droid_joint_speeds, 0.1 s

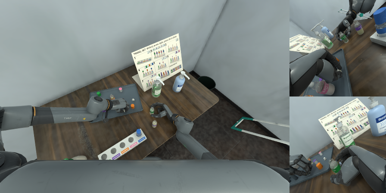R joints -9 25 -35 80 -37 21 123, 454 -56 39, 8 91 -40, 100 -9 0, 46, tips 17 15 123, 26 78 125, 6 78 125, -13 40 66. L joints 43 65 -96 98 -19 -1 74, 459 140 34, 9 -6 -99, -49 86 -10, 4, tips 17 -37 123, 24 -57 124, 6 -58 124, -13 -41 62. Torso joints 735. Base. Head 0 57. Camera 120 0 727, 55 0 -84, 0 -100 0

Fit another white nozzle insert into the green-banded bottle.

[0.01, -0.01, 0.00, -0.02, 0.00, 0.00, 0.00, 0.52, 0.000, 0.000, 0.000, 0.000, 0.000, 0.000, 0.000, 0.000, 0.000, 0.000, 0.000, 0.000, 0.36, 0.01, -0.30, 0.28, 0.12, -0.30, 0.16, 1.00, 0.000, 0.000, 0.000, 0.000, 0.000, 0.000, 0.000, 0.000, 0.000, 0.000, 0.000, 0.000, 0.000, 0.000, 0.000, 0.00, 0.00, 0.00]
